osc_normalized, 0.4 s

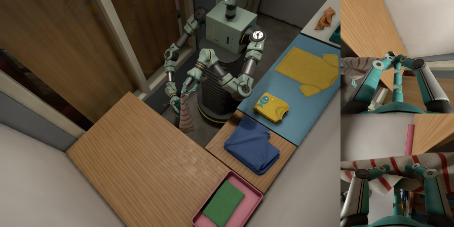R 620 40 865, 47 87 14, -35 33 -87, 39, tips 0 -27 146, 24 14 146, -24 14 147. L 597 109 1184, 91 5 -41, 40 7 91, 0, tips 0 7 148, 1 -3 146, -8 -3 149. Base. Camera 1024 618 2204, -23 -42 -88, -68 72 -16

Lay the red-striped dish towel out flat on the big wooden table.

[-0.006, 0.006, 0.014, -0.006, 0.005, -0.007, 0.65, 0.000, 0.026, 0.000, -0.025, -0.012, 0.000, 0.026, -0.017, 0.000, 0.000, 0.000, 0.000, 0.000, 0.000, 0.000, 0.37, 0.000, 0.000, 0.000, 0.000, 0.000, 0.000, 0.000, 0.000, 0.000, 0.000, 0.000, 0.000]
